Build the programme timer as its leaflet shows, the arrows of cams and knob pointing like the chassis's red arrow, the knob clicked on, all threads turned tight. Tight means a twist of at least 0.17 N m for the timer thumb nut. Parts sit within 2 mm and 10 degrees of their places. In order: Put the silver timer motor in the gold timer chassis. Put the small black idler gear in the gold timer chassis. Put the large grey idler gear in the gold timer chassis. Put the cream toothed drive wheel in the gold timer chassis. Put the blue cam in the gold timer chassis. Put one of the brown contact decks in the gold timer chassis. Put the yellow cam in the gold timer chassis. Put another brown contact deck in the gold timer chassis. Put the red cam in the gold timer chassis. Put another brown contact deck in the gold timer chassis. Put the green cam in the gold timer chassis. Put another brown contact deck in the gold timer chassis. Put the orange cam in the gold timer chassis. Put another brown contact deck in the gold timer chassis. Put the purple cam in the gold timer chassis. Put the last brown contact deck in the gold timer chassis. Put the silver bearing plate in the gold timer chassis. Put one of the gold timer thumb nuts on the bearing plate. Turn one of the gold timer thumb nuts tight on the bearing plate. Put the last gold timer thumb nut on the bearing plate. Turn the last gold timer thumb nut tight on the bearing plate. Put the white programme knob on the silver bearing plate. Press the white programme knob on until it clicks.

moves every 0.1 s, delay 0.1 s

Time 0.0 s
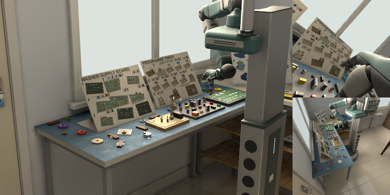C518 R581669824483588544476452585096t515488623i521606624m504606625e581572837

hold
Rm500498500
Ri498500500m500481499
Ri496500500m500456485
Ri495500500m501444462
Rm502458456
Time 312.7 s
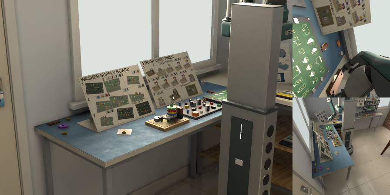C518 R643671900537583541427499568043t515508625i515586625m506545563e643540888

B446500500
B441500500
B437500500
B433500500
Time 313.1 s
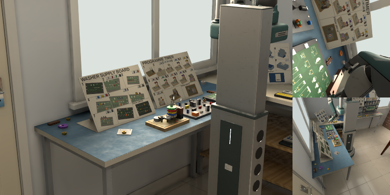C518 R625671884537583541427499568043t515508625i515586625m506545563e626540872

B430500500
B428500500
B427500500
B426500500
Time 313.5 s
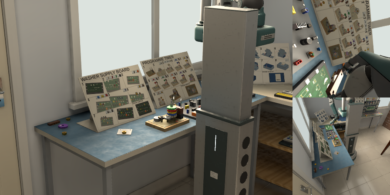C518 R603671864537583541427499568043t515508625i515586625m506545563e605540852

R500500500 B426500500
B427500500
B428500500
B430500500
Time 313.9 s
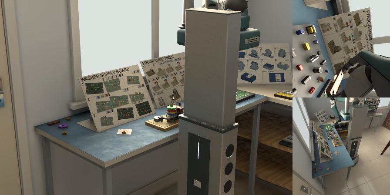C518 R579671843537583541427499568043t515508625i515586625m506545563e581540831

B433500500
B437500500
B440500500
B445500500
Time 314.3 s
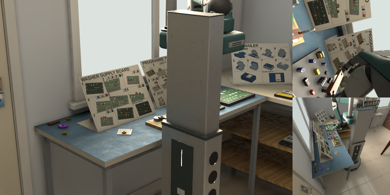C518 R559671824537583541427499568043t515508625i515586625m506545563e560540812

B450500500
B456500500
B461500500
B468500500
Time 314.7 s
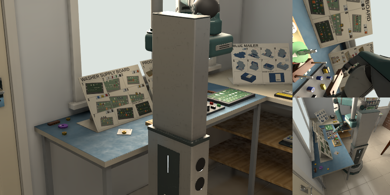C518 R543671810537583541427499568043t515508625i515586625m506545563e544540797

B475500500
B482500500
B489500500
hold
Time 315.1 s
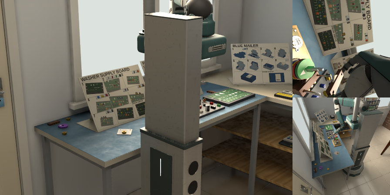C518 R536671803537583541427499568043t515508625i515586625m506545563e536540789

hold
hold
hold
hold
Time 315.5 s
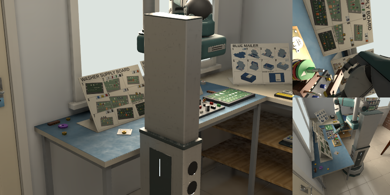C518 R536671803537583541427499568043t515508625i515586625m506545563e535540788

R503505499501500499500
R506510499502500498500
R506511499
R504508500501500499500
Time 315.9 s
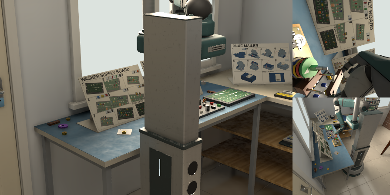C518 R537674803539582543427499568043t515508625i515586625m506545563e536543789

R502504499501500499500
R501501500
hold
hold
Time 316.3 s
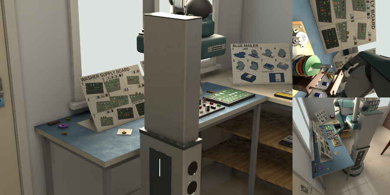C518 R538675803539581544427499568043t515508625i515586625m506545563e536546789

R500502500
R500504500
R500505500
R500504500
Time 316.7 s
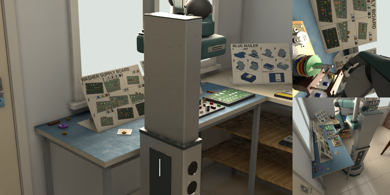C518 R538677803539581544427499568043t515508625i515586625m506545563e536548789

hold
hold
R500500500
hold
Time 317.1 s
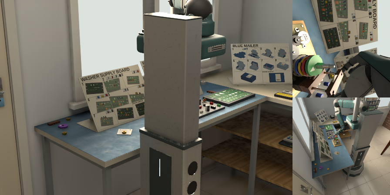C518 R538677803539581544427499568043t515508625i515586625m506545563e536548790

hold
R500502499499500500500
R500506499
R500512500
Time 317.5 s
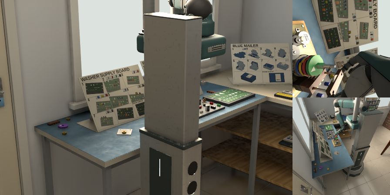C518 R538678803539581543427500568043t515508625i515586625m506545563e536548790

R500518500
R500521499
R500520499
R500515500
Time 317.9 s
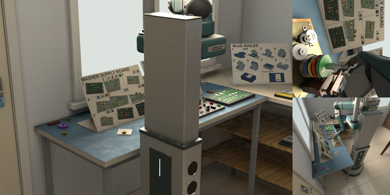C518 R538686803539581543427500568043t515508625i515586625m506545563e536555790

R500509500
R500504500
hold
hold
Rt500505500i500495500
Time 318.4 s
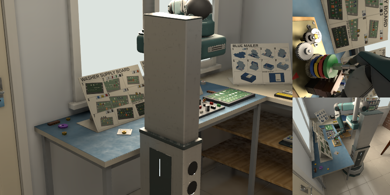C518 R538689803539581543427500568043t515507625i515587625m506545563e537560789

Rt501500500i501500500
Rt500498500i500502500
Rt500496500i500504500
Rt500494500i500506500m500499503
Rm500499507
Ri500503500m500498507
Rm500499507
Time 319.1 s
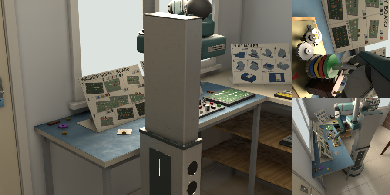C518 R538689803539581543427500568052t515502625i515593625m506544566e536560789

R500495500m500500505
R500486500
R500479500m500501502
R501477499
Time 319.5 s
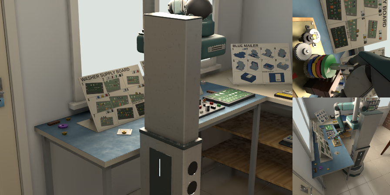C518 R538686803539581543427500568053t515501625i515594625m506543573e536557789

R500476500499501501500
R498475502
R490475506496502504500
R478474513491505509500
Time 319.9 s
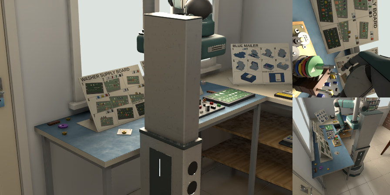C518 R537675803538583541427500569053t515501625i515594625m506544574e535542789

R468477519487509513500
R461484522486513516500
R459490522486516517500
R460492522487518518500
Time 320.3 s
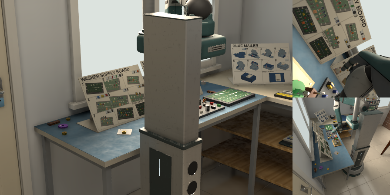C518 R525668809527593523436499577053t515501625i515594625m506544574e530529785

R462493521489519518500
R464494519491520518500
R467494517493520517500
R469495516494519516500
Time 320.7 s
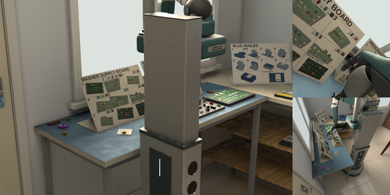C518 R509665818505600503460500592053t515501625i515594625m506544574e524525782

R475496512496516514500
R482497508498511510500
R490498505499506506500
hold
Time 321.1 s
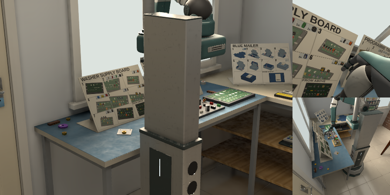C518 R497663823484599497483500599053t515501625i515594625m506544574e520525780

R499500500
hold
hold
B502500500
B506500500
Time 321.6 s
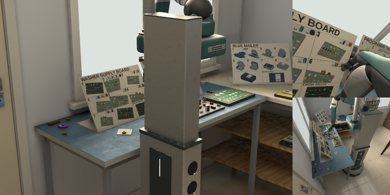C518 R496663823483598497484500599053t515501625i515594625m506544574e520525780

B513500500
B520500500
B527500501
B534500501
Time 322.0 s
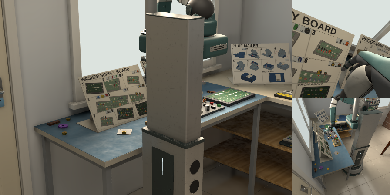C518 R501663828483599497484500599053t515501625i515594625m506544574e526525786

B540500501
B546500501
B551500502
B557500502
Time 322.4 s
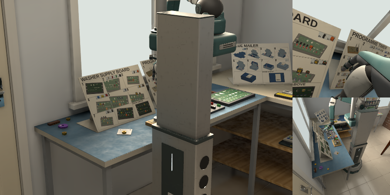C518 R511663838483599497484500599053t515501625i515594625m506544574e536525795

B561500502
B565500501
B567500501
B570500502
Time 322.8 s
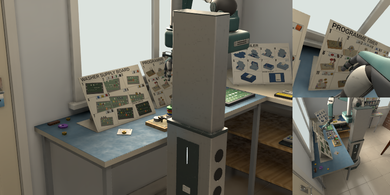C518 R529663855483599497483500599053t515501625i515594625m506544574e554525812

B573500502
B574500502
B574500502
B574500502
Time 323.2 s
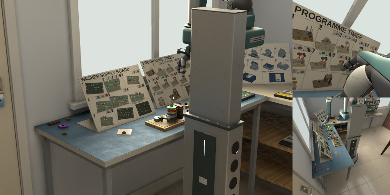C518 R551663876483598497483500598053t515501625i515594625m506544574e576525833

B574500502
B572500502
B570500502
B567500502
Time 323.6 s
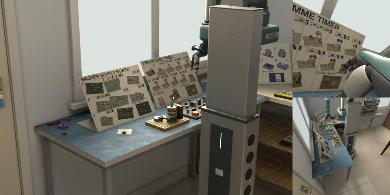C518 R574663897483598497482500598053t515501625i515594625m506544574e598525854

B564500502
B560500501
B555500501
B550500501
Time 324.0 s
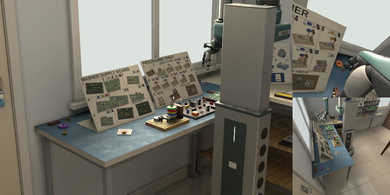C518 R593663916483598497482500598053t515501625i515594625m506544574e618525873

B545500501
B539500501
B533500501
B526500501
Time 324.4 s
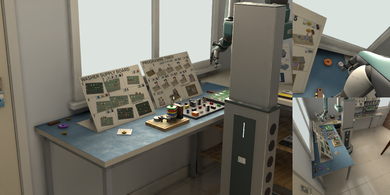C518 R607663929483598496481500598053t515501625i515594625m506544574e632525887

B519500501
B512500500
hold
hold
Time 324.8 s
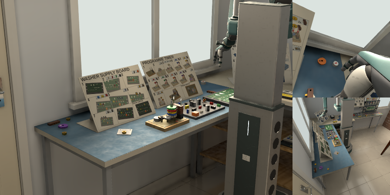C518 R613663935483598496481500598053t515501625i515594625m506544574e638525893

hold
hold
hold
hold
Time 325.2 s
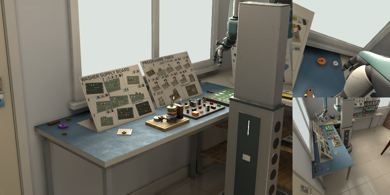C518 R613663935483599497481500598053t515501625i515594625m506544574e638525893

R500503500e500503500
R500510499e500510500
R500517499e500517500
R500523500e500523501
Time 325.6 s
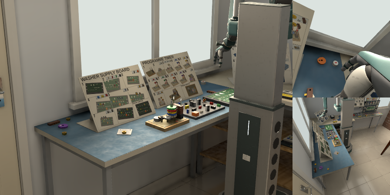C518 R613665935483598497481500598053t515501625i515594625m506544574e638527893

R500526500e499526502
R500523500e500523501
R500520500e500521500
R500520500e500520500
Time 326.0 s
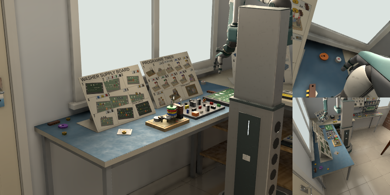C518 R613675935483598496481500598053t515501625i515594625m506544574e638537894

R500518500e500518500
R500517500e500517500
R501517500e500517500
R501516500e500517500
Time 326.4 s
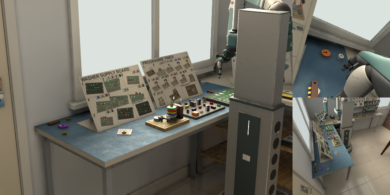C518 R613683935483598496481500598053t515501625i515594625m506544574e638546893

R500516500e500516499
R500516500e500517499
R500512500e501513498
R500505500
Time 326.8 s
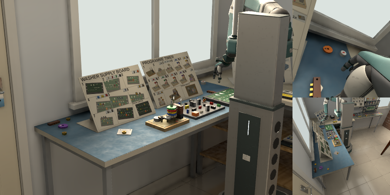C518 R613691935483598496481500598053t515501625i515594625m506544574e638553893

hold
hold
hold
hold
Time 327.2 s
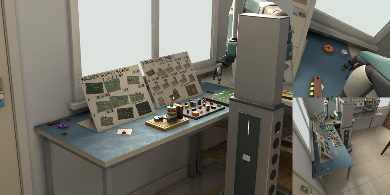C518 R613692935483598496481500598053t515501625i515594625m506544574e638554893

R496501510499505504500t501503500i500495500
R491501522499510508500
R486502537499516513500t500503500i500495500
R481502548500520518500t500503500i500497500
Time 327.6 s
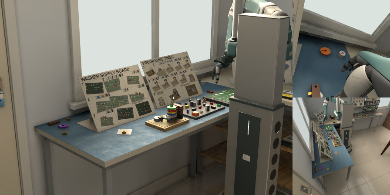C518 R609692944472596498495500600048t515503625i515589625m506544574e638558894

R478502553501521520500t500499500
R479501553502518520500t500504500i500495500m500500499
R484501543503514516500t500502500i500499500m500500501
R490501530503509511500i500497500m500499500
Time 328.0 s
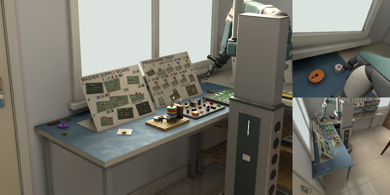C518 R600692964450586509519501598044t515505625i515585625m506544574e638567896

R495500516502505506500i500502500m500500501
hold
R501500500
hold
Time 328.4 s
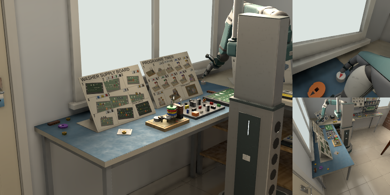C518 R597692970445582514525501597044t515506625i515586625m506544575e638572897

hold
hold
R492506501502501504500t500501500i500497500m500500499
R482513502503502508500t500505500i500493500m500500498
R473520504503503511500t500501500i500498500m500500499
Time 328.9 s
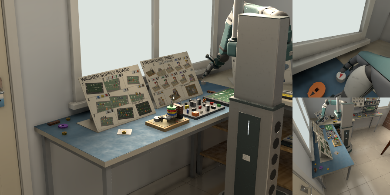C518 R596693970443581515525500597044t515506625i515586625m506544575e637574897

R469524505504503513500i500502500m500500501
R474525504504503512500
R483524502503502509500m500500501
R492521501
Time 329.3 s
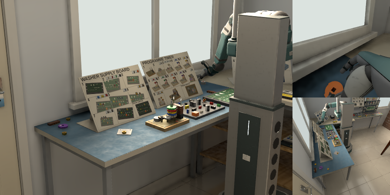C518 R584702972431570521529500596042t515508625i515585625m506544574e633591895

R497518500
R500511500
hold
hold
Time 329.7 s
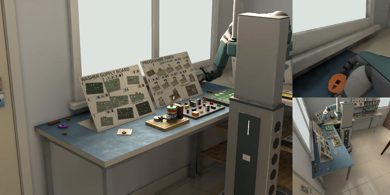C518 R582710972429567522530500595042t515507625i515586625m506544575e633601893

hold
Rt500503500i500495500
hold
Rt500503500i500495500
Rt500503500i500495500
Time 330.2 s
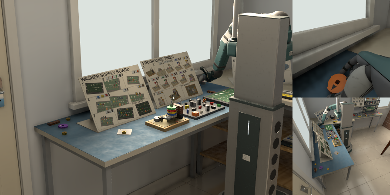C518 R582710972429567523530500595038t515510625i515581625m506544575e633601893

Rt500503500i500495500
Rt500503500i500495500
Rt500503500i500495500
Rt500499500i500499500
Rt500502500i500498500m500500498
